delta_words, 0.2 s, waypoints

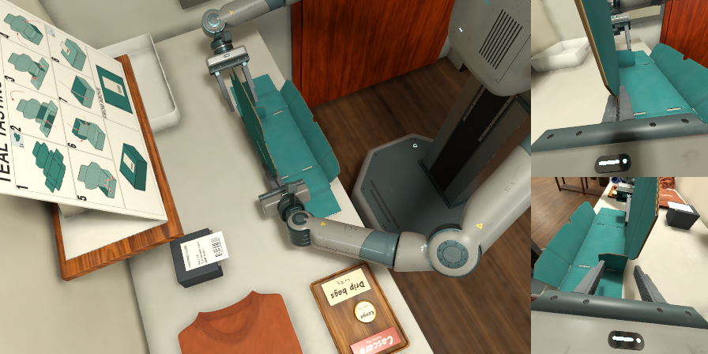R -141 1022 785, 31 57 -76, -92 0 -38, 69. L -67 1037 561, -35 35 87, 93 0 37, 3. Base. Camera 1887, -6 89 45, 100 7 0

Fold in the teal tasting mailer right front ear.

R right 27 up 2 away 72 tipaway 5 tipleft 2 open 15 L right 1 down 8 tipaway 0 close 3 B500500500
